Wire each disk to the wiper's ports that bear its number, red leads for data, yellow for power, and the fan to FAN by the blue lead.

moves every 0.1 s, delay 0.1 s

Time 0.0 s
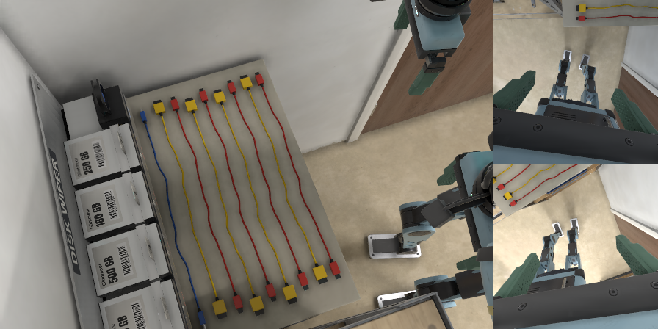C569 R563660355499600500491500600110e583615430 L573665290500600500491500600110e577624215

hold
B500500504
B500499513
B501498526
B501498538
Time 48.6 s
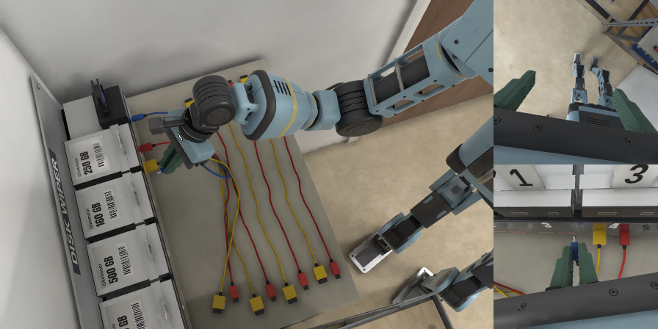C569 R457734340449581472450498587010e556719365 L620665231500600500433500574110e679631188

R485487560499512499500
R485489555500507499500
R484491544
R483496528
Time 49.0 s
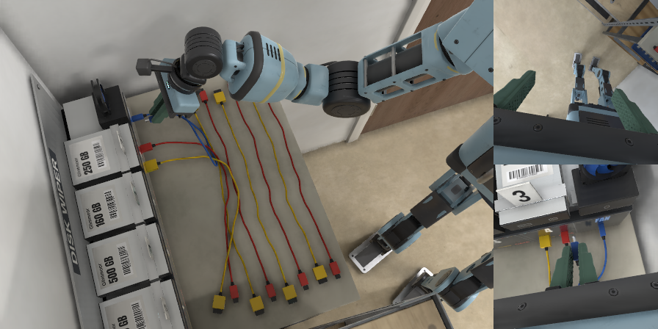C569 R450729366446582481467500594010e550715374 L620665231500600500433500574110e679631188

R484500513
R487503503
R492503498
hold
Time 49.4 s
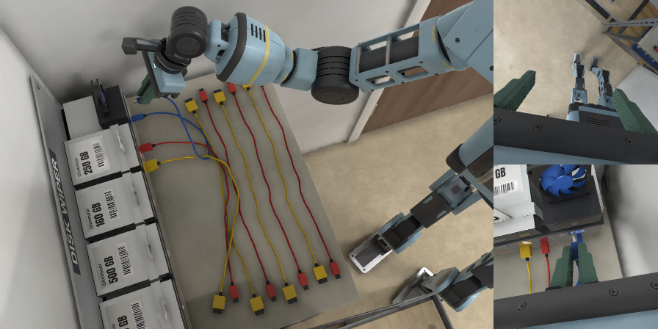C569 R443728373446582481467500594010e545710378 L619665231500600500433500574110e679631188

hold
hold
R500500500
R499499501
R497498502499501499500
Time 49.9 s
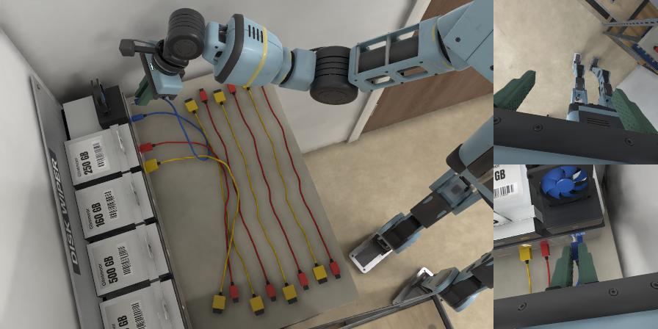C569 R442729373446582481467500594010e544709377 L620665231500600500433500574110e679631188

R495498502
R495499501
R495501500
R494502499
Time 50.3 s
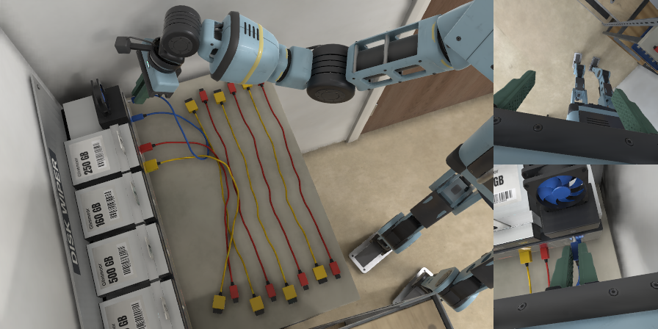C569 R440728373447582481468501595010e542708377 L619665231500600500433500574110e679631188

R493502498
R492501498
R491501497
R488502497
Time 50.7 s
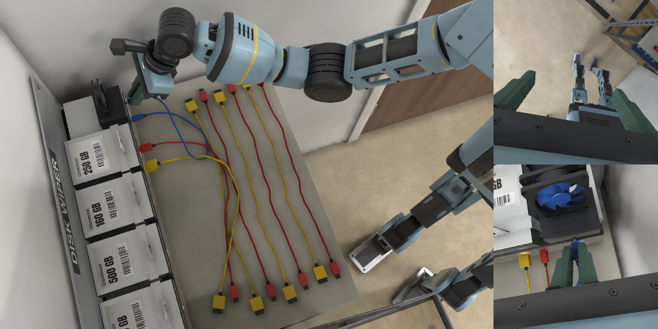C569 R438729373447583481467501595010e540706377 L620665231500600500433500574110e679631188

R488502497
R487503497
R488503497
hold
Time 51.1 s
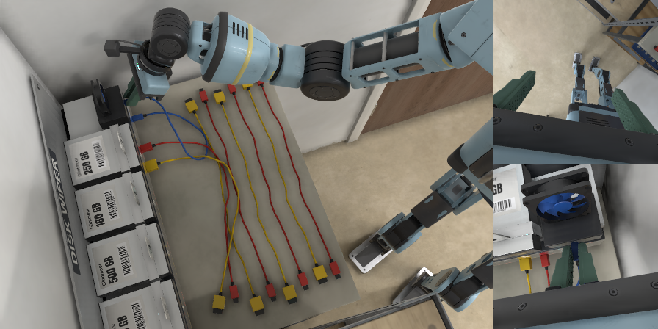C569 R436729372449584481467501594010e538704376 L620665231499600500433500574110e679631188

hold
R493502499
R498501501e505506497
R500501501
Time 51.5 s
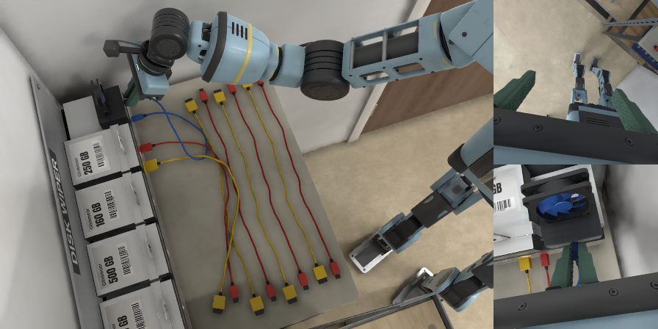C569 R436729372449584481467501594010e538704376 L620665231499600500433500574110e679631188

R501501500
hold
hold
hold
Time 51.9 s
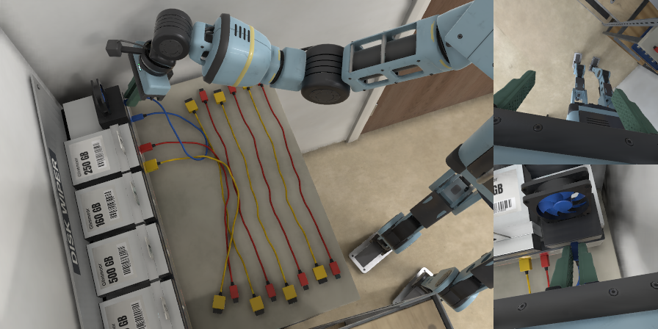C569 R436729372447582481467501595010e539705375 L619665231500600500433500574110e679631188

R501500500499500500510
hold
hold
R500500500
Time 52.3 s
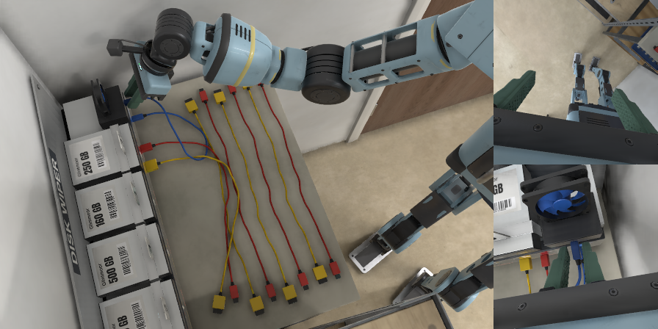C569 R437729372447582480467502595020e540706376 L619665231500600500433500574110e679631188

R500500500
R501497501
R504492502
R509488503
R515486505500501500513
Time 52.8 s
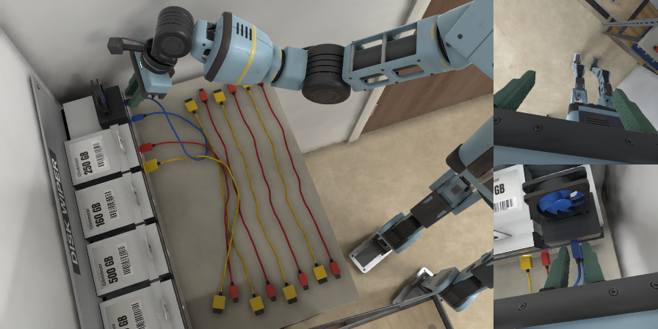C569 R438727373447582480467502595020e540706376 L619665231500600500433500574110e679631188

R521490507500505500500
R524496507500510500500
R522501506500518500500
R518502506501524500500
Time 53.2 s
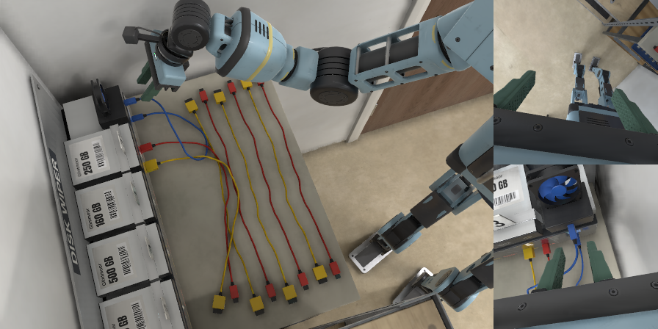C569 R446723376445582485475502597033e546711377 L620665231500600500433500574110e679631188

R515504504501528500500
R513507503500530500500
R513512504500531500500
R513517504500531500500
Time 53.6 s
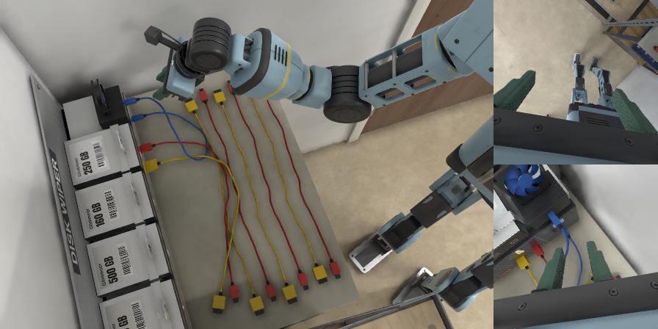C569 R453725378444582508516501599033e552716369 L620665231500600500433500574110e679631188

R514521503500531500500
R515524503501531500500
R515525503501531501500
R516525503500530501500
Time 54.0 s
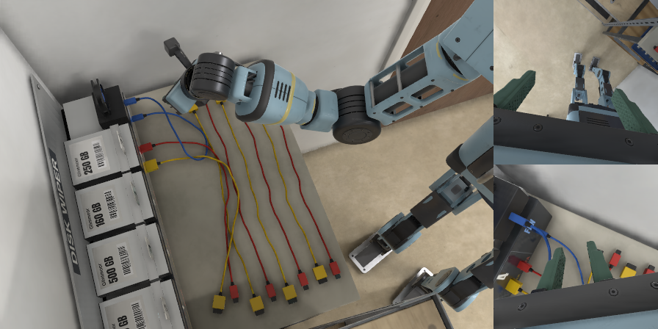C569 R460734380455583533559500580033e556719359 L620665231500600500433500574110e679631188

R516525502500527500500
R515524501501523500500
R511519501500516500500
R508513500500509500500
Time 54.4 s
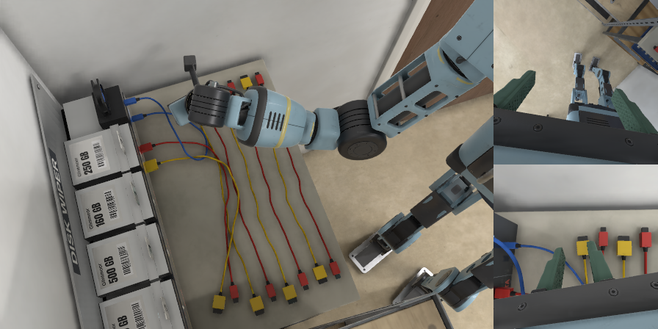C569 R466745380472582550587500550033e557719351 L619665231500600500433500574110e679631188

R504507500
hold
hold
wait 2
R499502502500500500497
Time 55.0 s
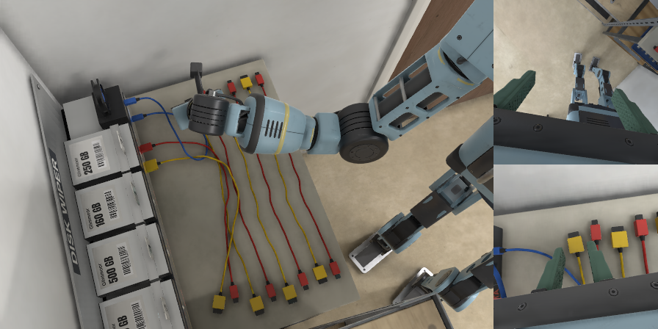C569 R468749380476582552590500543033e558719350 L619665231500600500433500574110e679631188

R498506504
R497510506
R496513506500499500500
R496512505500499501500
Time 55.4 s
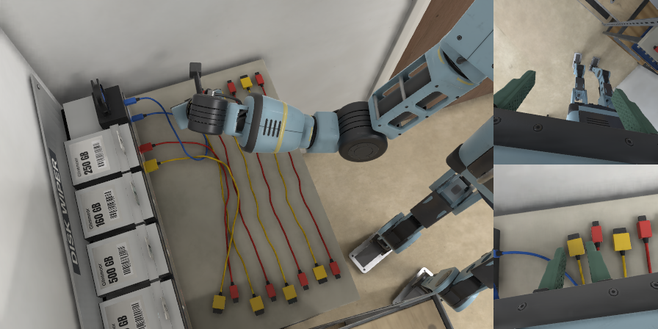C569 R468751382476582552591500543030e557719351 L620665231500600500433500574110e679631188

R498511504
R499508502
R499505500
hold
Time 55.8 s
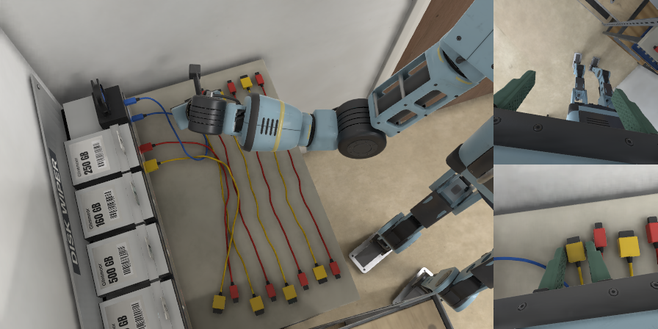C569 R467756384475582552590500543030e557719352 L620665231500600500433500574110e679631188

hold
R500500500
hold
R500500500500500500470
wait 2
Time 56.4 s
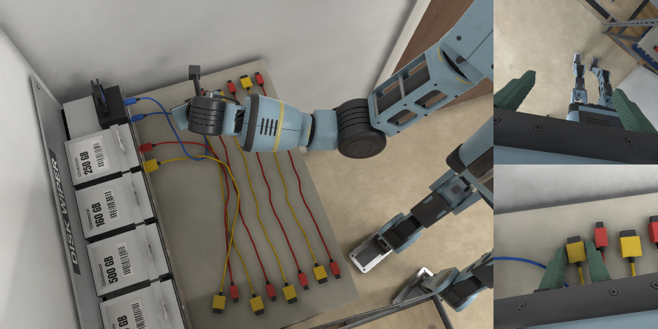C569 R466756384475582552590500543024e557719352 L620665231500600500433500574110e679631188

hold
R500499500
R500495500
R500489499500498500500
R499477496500494500500
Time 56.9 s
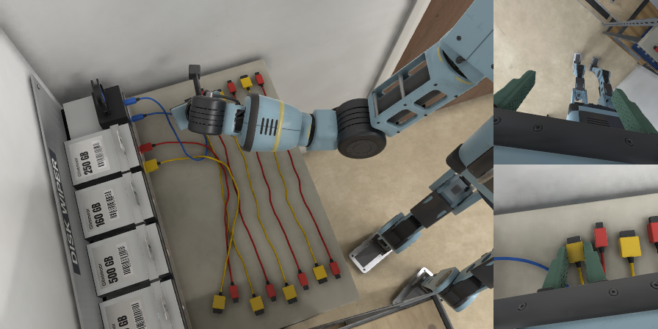C569 R466755384475582552590500543023e557719352 L619665231500600500433500574110e679631188

R499465492500488500500
R498457486500480499500
R498455482501473499500
R498458480501470500500
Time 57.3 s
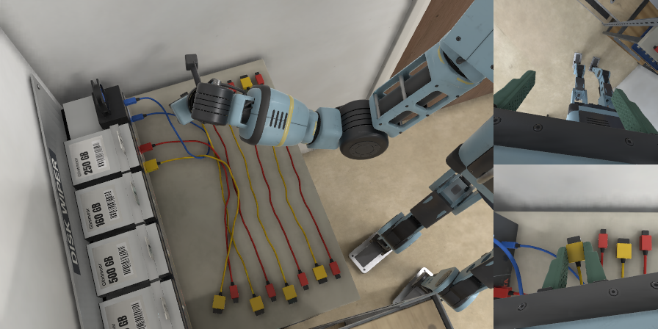C569 R466741380466582546580501560023e558720352 L619665231500600500433500574110e679631188

R498465478500468500500
R498477477500468499500
R498486478500468499500
R499493478500468499500
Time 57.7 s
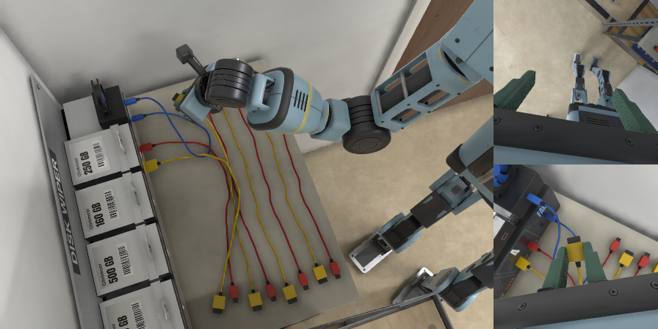C569 R465726371448582525544500590023e560721356 L620665231500600500433500574110e679631188

R500498477500468500500e504503520
R500499476500468500500
R501500473500470500500
R502500466500475500500
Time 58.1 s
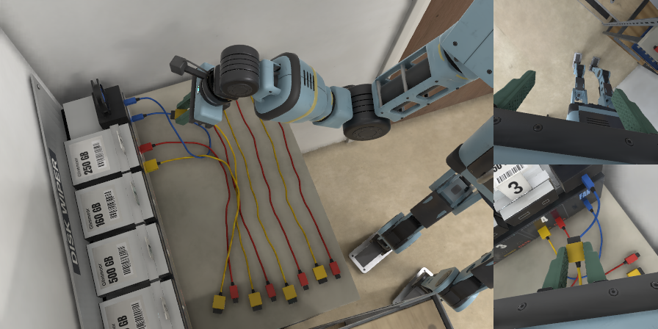C569 R465724360442582498496500600023e561722364 L620665231500600500433500574110e679631188

R502501459500482499500
R502503452500490499500
R502508448499496500500
R502520451
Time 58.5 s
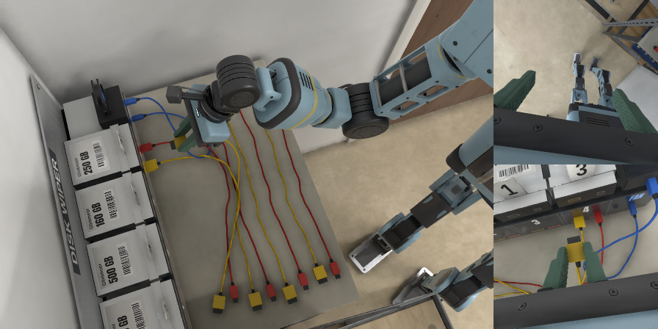C569 R466724343446582482468500595023e560721362 L620665231500600500433500574110e679631188

R502532459
R500541468
R498543475
R493535481
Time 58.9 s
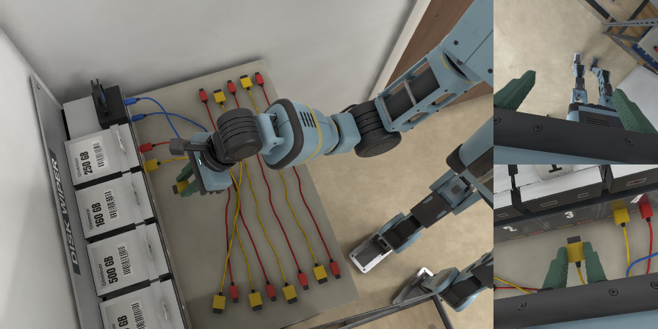C569 R467737324446582481467500595023e565723354 L620665231500600500433500574110e679631188

R489523486
R488512492
R491506497
R495501499
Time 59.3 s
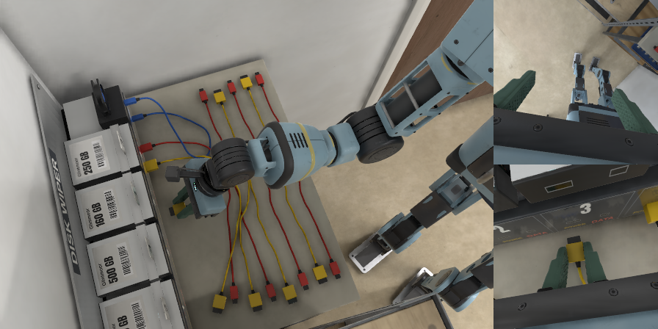C569 R463749317446582481467500595023e564722351 L619665231500600500433500574110e679631188

hold
hold
hold
R498499501
R495498501499499501500
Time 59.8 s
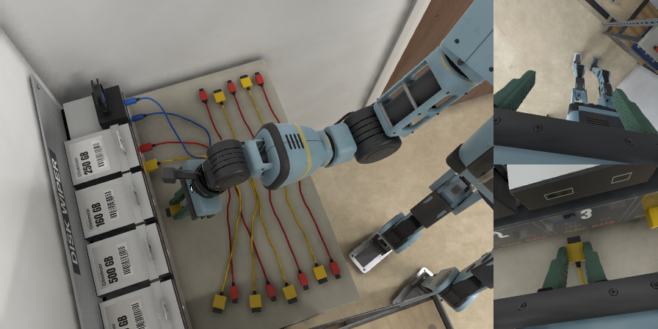C569 R462749317446582481467500595023e563722351 L620665231500600500433500574110e679631188

R494498500
R495499500
R494500499
R493502498
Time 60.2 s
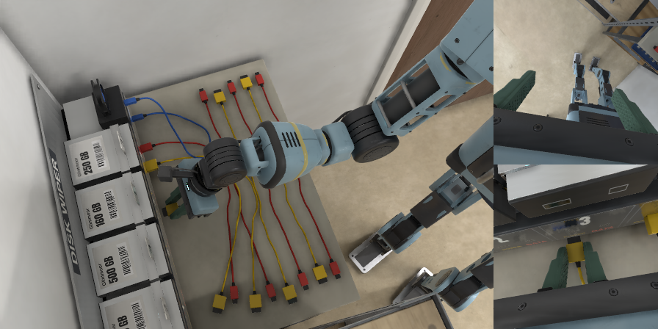C569 R460748317445581480467501594023e562721351 L619665231500600500433500574110e679631188

R492502497
R491501497
R489502497
R486502496
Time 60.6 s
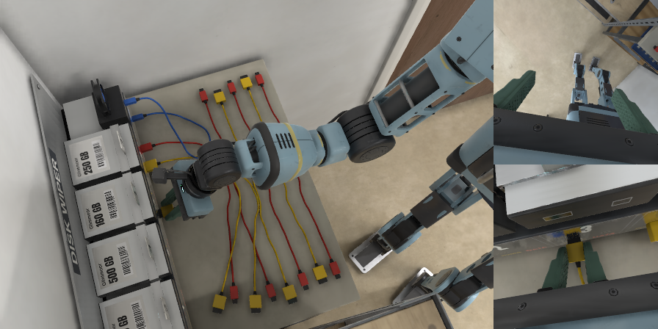C569 R457749316446581480467501594023e559720350 L620665231500600500433500574110e679631188

R484503496
R482503495
R482503495
hold
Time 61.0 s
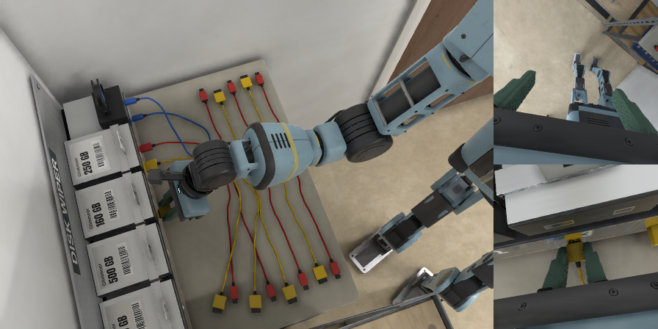C569 R456748316447582480466501594023e556718349 L621665231499600500433500574110e679631188

hold
R492502498
R497502500
R500501500
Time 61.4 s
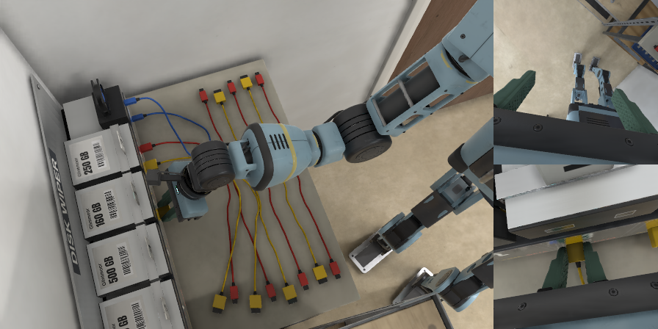C569 R455748316447582480467501594023e557718349 L620665231499600500433500574110e679631188

R501501500
R501501500
hold
hold
